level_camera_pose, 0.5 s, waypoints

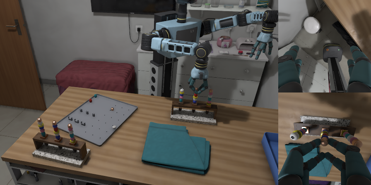R 301 614 1030, -1 100 1, 99 1 -10, 11, tips 18 -14 130, 19 14 130, -19 7 128, -19 -5 128. L 726 517 1293, 0 100 0, -84 0 -55, 112, tips 19 66 131, 19 -66 131, -19 -66 131, -19 66 131. Base. Camera 1657, 0 52 86, 100 0 0
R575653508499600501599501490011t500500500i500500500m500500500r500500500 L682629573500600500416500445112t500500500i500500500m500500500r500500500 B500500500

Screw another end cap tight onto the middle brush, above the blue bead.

R575653508499600500598501478000t500510496i500485493m500493497r500507497
